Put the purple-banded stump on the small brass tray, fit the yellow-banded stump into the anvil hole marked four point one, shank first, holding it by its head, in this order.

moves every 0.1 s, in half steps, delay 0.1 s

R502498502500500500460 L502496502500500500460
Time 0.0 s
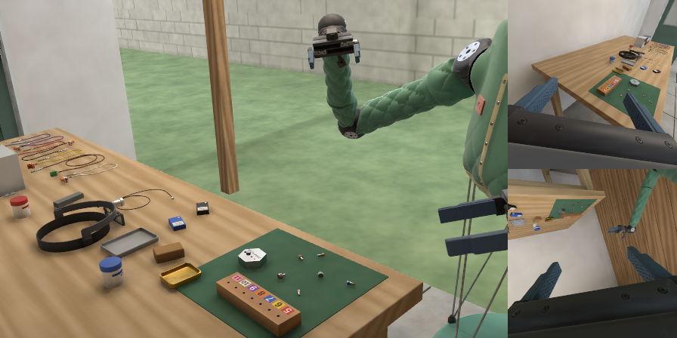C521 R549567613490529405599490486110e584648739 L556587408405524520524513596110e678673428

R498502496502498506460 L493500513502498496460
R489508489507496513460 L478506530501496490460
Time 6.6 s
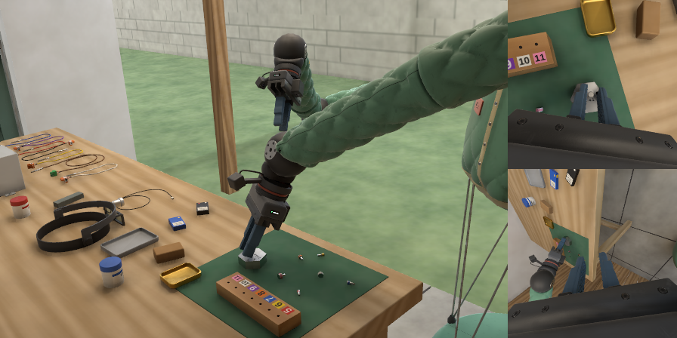C521 R509598573482576438539564567024e548627706 L486637488457590490478500597018e599525427

hold
hold
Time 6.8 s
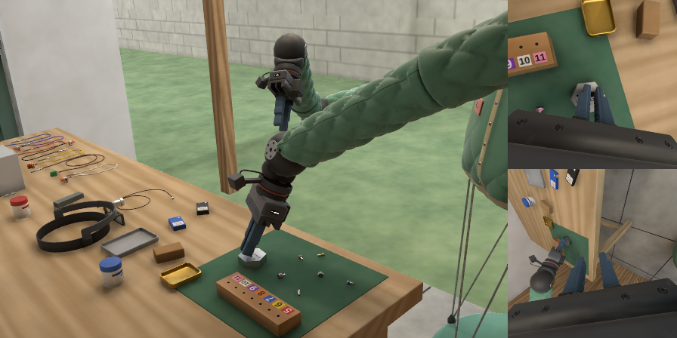C521 R509598573482576438539564567024e548627706 L486637488457590490477500597008e599525427

hold
L502492502498500502497
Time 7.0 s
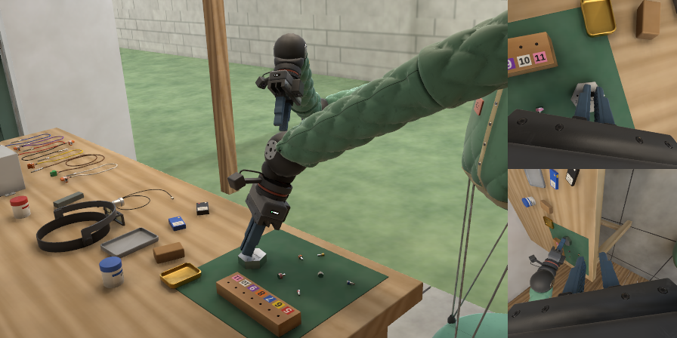C521 R509598573482576438539564567024e548627706 L486637488457590490477500597008e599525427

L502486502
L502478502500500500500
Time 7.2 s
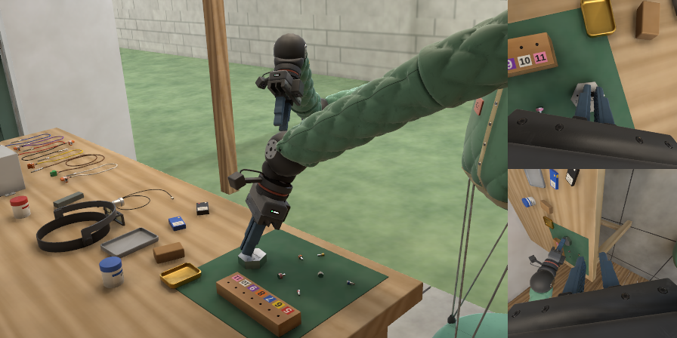C521 R509598573482576438539564567024e548627706 L486636488456589490477500597008e599525427

L502476502
L502480502
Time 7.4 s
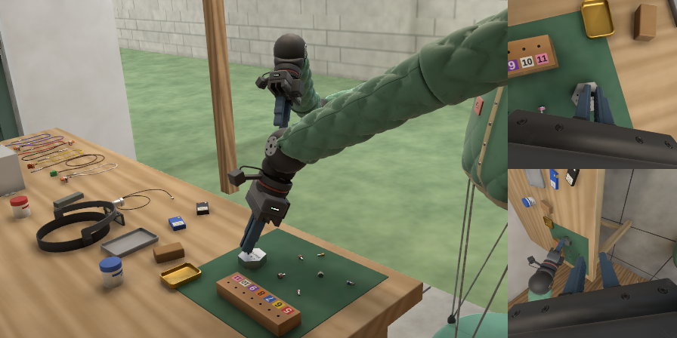C521 R509598573482576438539564567024e548627706 L486634488457590490478500597008e600524427

hold
hold
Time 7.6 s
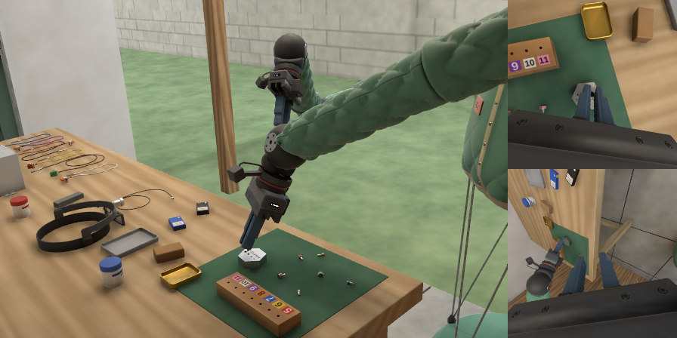C521 R509598573482576438539564567024e548627706 L486633488457590490477500597008e600524427

hold
R496502494504496504500 L484484495
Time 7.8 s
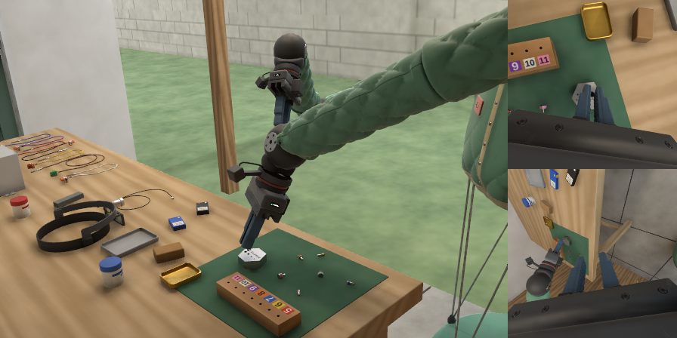C521 R509598573482576438539564567024e548627706 L486633488457590490477500597008e600524427

R487508487509490509500 L461474487500502500500
R480514479513484513500 L436478479500506500500
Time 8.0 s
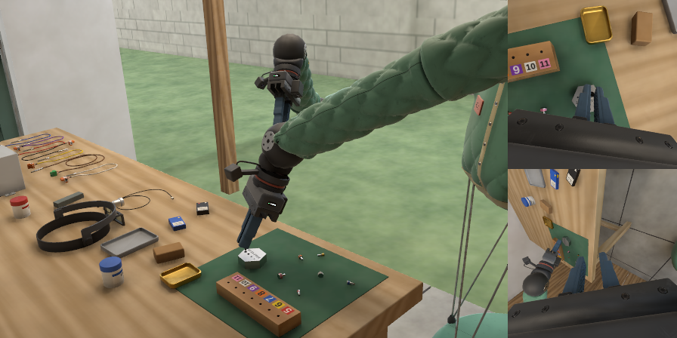C521 R508599571482577439535563570024e547626704 L482631487457590490478500598008e599523428

R474520476517482515500 L420488474500510500500e453522520
R472520472519478517500 L409492471500514500500e445532520
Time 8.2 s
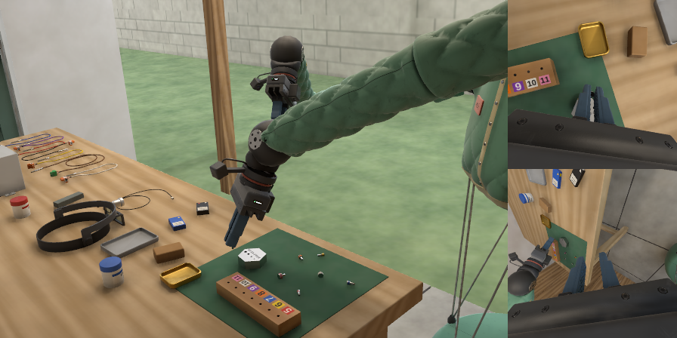C521 R505601569481580443527560575024e545624702 L474630484457590492481500598008e596524429

R472520472519478517500 L409496469500516502500e445534520
R474516474517480517500 L415500470498514502500e444536522
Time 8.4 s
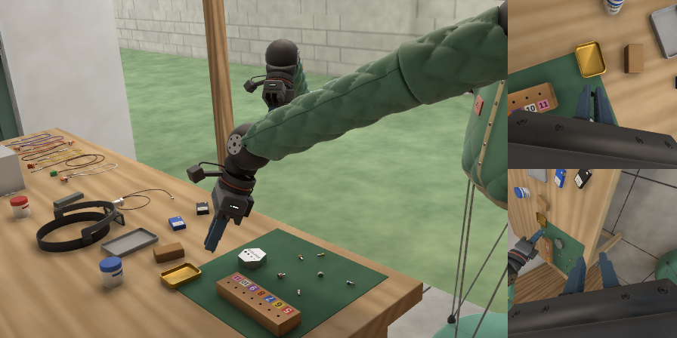C521 R502604565481583447517556581024e543622698 L464630481457590494487500599008e592527431

R478514478515480515500 L424506476498512502500
R483512481513484511500 L453520486500508502500
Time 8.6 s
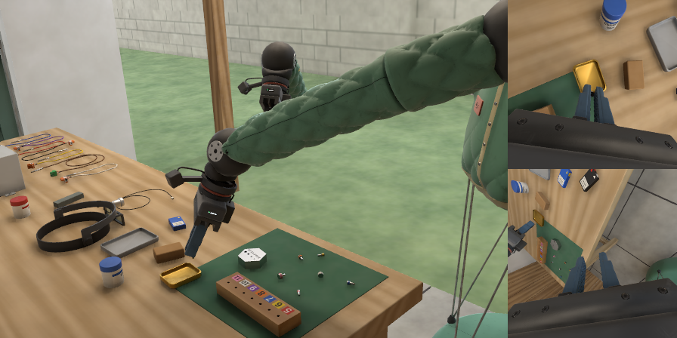C521 R499606562481585450509552585024e541620695 L456631478456590496491500600008e588530432

R487508489509488507500 L482528495
R494504494504494506500 L500520500
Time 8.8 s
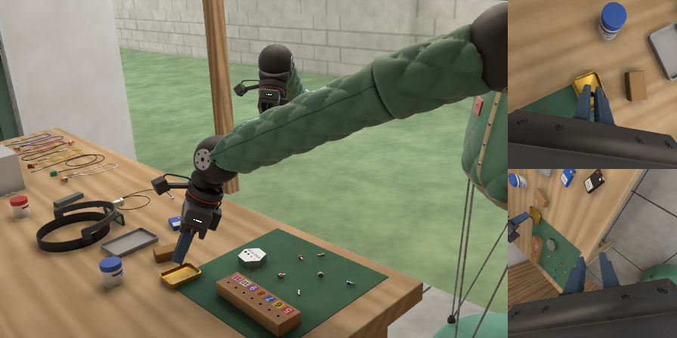C521 R497607561480586453503549587024e540618694 L453634477456590497493500600008e586532433

hold
hold
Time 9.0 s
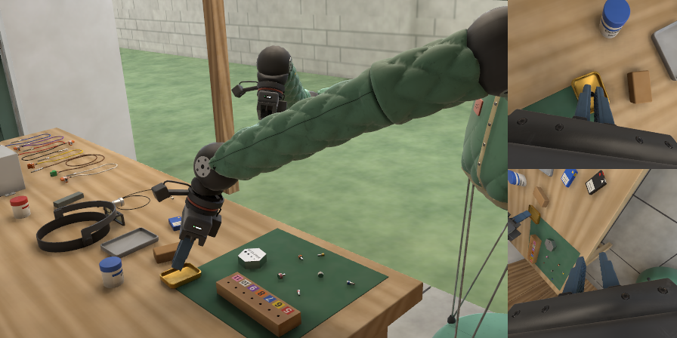C521 R497608560480586453502548588024e540618693 L453635477455589497493500600008e585532433

hold
hold
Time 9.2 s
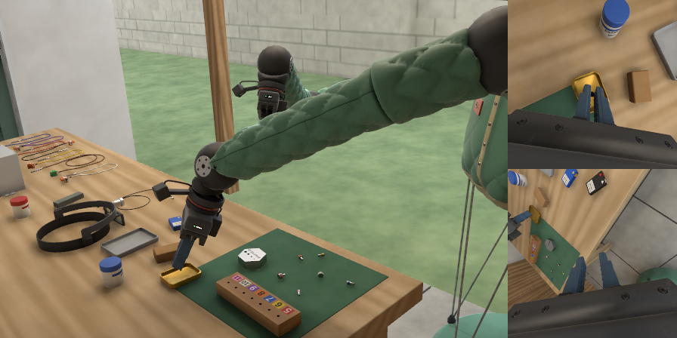C521 R497608561480586453502548588024e540618693 L453635477455589497493500600008e585532433

hold
L502498502
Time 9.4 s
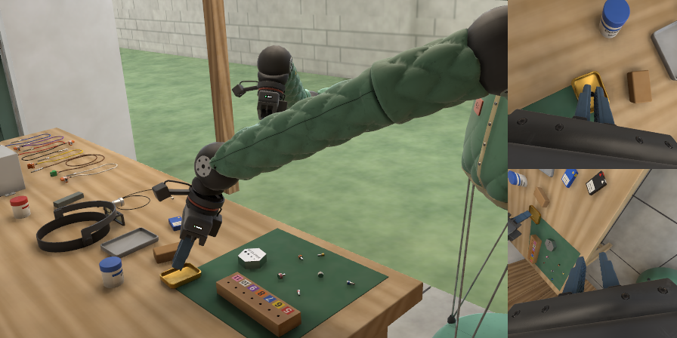C521 R497608561480586453502548588024e540618693 L453635477455589497493500600008e585532433

L502502502
L502506502
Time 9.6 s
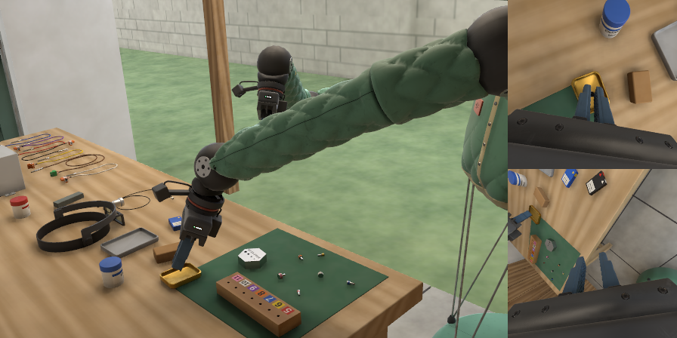C521 R497608560480586453502548588024e540618693 L453635477455589497493500600008e585533433

L502508502
R502496502 L502506502
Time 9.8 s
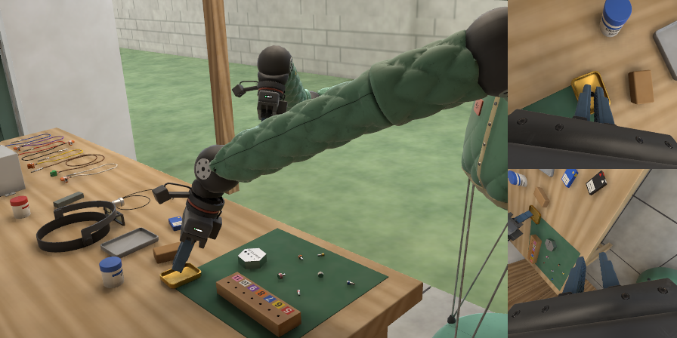C521 R497608561480586453502548588024e540618693 L453637477455589497493500600008e585533433

L502504502
L502502502
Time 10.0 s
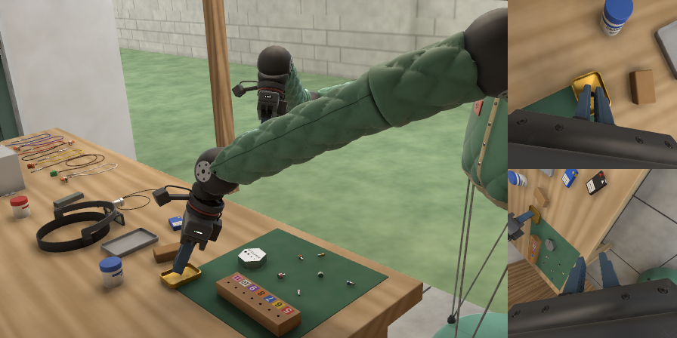C521 R497608561480586453502548588024e540618693 L453638477455589497493500600008e584533433

L502502502
L502502502
